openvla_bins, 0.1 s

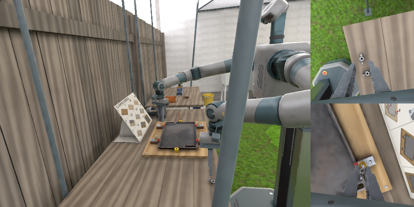R 47 121 1422, 8 96 27, -74 -12 66, 16. L 247 276 749, 8 96 28, -97 1 25, 35. Base. Camera 1372, -8 -96 -27

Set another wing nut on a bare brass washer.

128 128 128 128 128 128 18 128 128 128 128 128 128 70 128 128 128
